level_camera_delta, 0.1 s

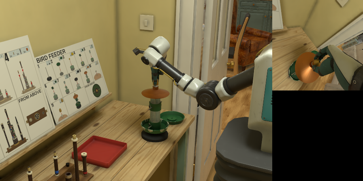R 91 569 1587, 0 100 0, 6 0 100, 19, tips 16 29 124, 24 62 125, 5 64 125, -10 40 60, -21 39 55. Base. Camera 1623, 0 36 93, 100 0 0

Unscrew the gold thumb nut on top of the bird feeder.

R501499500500441500485t500515496i499494498m500492497r500501498l500500499 B500500500
